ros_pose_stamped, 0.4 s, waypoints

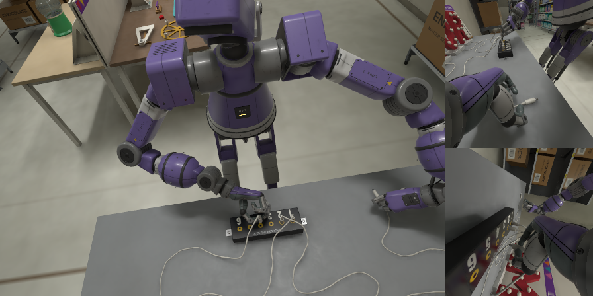R 363 1 86, 86 24 -44, -25 97 5, 2, tips 19 34 107, 19 56 108, 7 45 63, -10 43 56. L 317 424 28, -45 -6 -89, -13 99 0, 16, tips 17 -25 107, 17 -69 108, 6 -43 74, -10 -40 66. Base. Camera 736 -30 941, -64 -6 -77, 9 98 -15
right_pose: {position: {x: 0.3628, y: 0.0006, z: 0.0859}, orientation: {x: -0.092, y: 0.844, z: 0.086, w: 0.521}}
right_gripper: {position: 0.0016}
right_thumb: {thumb_x: 0.0190, thumb_y: 0.0338, thumb_z: 0.1070}
right_index: {index_x: 0.0185, index_y: 0.0560, index_z: 0.1081}
right_middle: {middle_x: 0.0067, middle_y: 0.0449, middle_z: 0.0629}
right_ring: {ring_x: -0.0102, ring_y: 0.0433, ring_z: 0.0563}
left_pose: {position: {x: 0.3170, y: 0.4242, z: 0.0276}, orientation: {x: 0.061, y: -0.970, z: 0.016, w: 0.235}}
left_gripper: {position: 0.0161}
left_thumb: {thumb_x: 0.0171, thumb_y: -0.0251, thumb_z: 0.1066}
left_index: {index_x: 0.0169, index_y: -0.0691, index_z: 0.1079}
left_middle: {middle_x: 0.0064, middle_y: -0.0433, middle_z: 0.0740}
left_ring: {ring_x: -0.0099, ring_y: -0.0400, ring_z: 0.0659}
base: {forward: 0.0000, left: 0.0000, turn_left: 0.000}

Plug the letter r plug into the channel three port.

right_pose: {position: {x: 0.3624, y: 0.0016, z: 0.0667}, orientation: {x: -0.108, y: 0.837, z: 0.063, w: 0.533}}
right_gripper: {position: 0.0006}
right_thumb: {thumb_x: 0.0194, thumb_y: 0.0387, thumb_z: 0.1052}
right_index: {index_x: 0.0194, index_y: 0.0510, index_z: 0.1056}
right_middle: {middle_x: 0.0066, middle_y: 0.0449, middle_z: 0.0638}
right_ring: {ring_x: -0.0102, ring_y: 0.0433, ring_z: 0.0567}
left_pose: {position: {x: 0.3170, y: 0.4241, z: 0.0276}, orientation: {x: 0.061, y: -0.970, z: 0.015, w: 0.235}}
left_gripper: {position: 0.0163}
left_thumb: {thumb_x: 0.0170, thumb_y: -0.0248, thumb_z: 0.1063}
left_middle: {middle_x: 0.0064, middle_y: -0.0433, middle_z: 0.0741}
left_ring: {ring_x: -0.0099, ring_y: -0.0399, ring_z: 0.0654}
